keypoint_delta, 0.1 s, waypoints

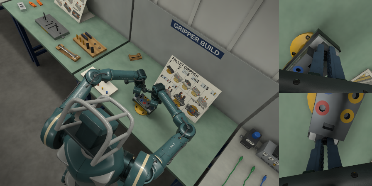R 222 1146 691, 0 100 0, 26 0 97, 9. L 116 1148 786, -1 100 0, 26 0 97, 8. Base. Camera 1253, 9 82 57, 99 -11 0

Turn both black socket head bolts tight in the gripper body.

R498500497490500515508500484 L502500504511500482493500513 B500500500
